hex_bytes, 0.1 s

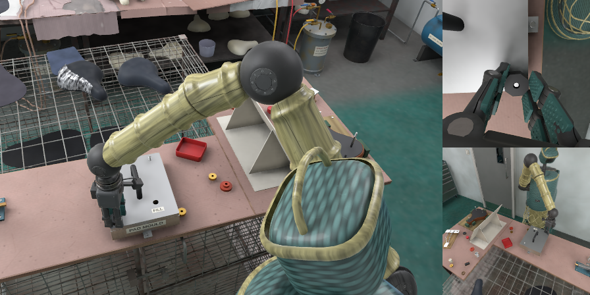R -235 952 686, -1 100 0, 0 0 -100, 31. Base. Camera 1906, 5 69 72, 100 -7 0

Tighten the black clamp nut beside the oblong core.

8008008008007F6816961800800800
